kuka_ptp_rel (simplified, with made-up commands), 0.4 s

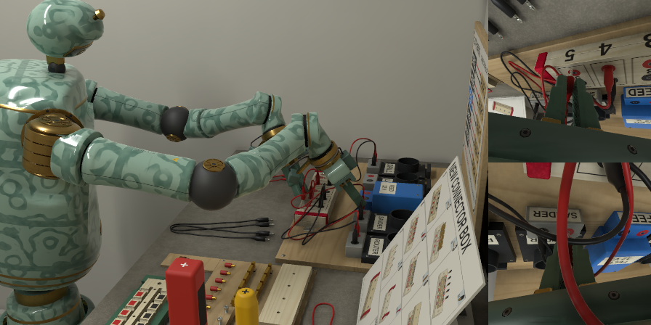R joints 89 31 -72 74 75 -88 75, 727 -232 69, 57 -8 -82, 12 99 -1, 9. L joints 80 -9 -53 59 81 -89 15, 619 -149 74, 24 -52 -82, 90 43 0, 9. Torso joints 241. Base. Camera 192 -1384 625, 22 91 -34, 97 -24 -3

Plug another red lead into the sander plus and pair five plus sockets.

R: PTP_REL {A1 -0.17, A2 -0.09, A3 -0.04, A4 -0.09, A5 -0.24, A6 0.20, A7 0.00}
R: GRIP(0.0)
L: PTP_REL {A1 1.64, A2 -2.38, A3 0.64, A4 -5.58, A5 -0.34, A6 1.78, A7 -3.14}
L: GRIP(0.0)
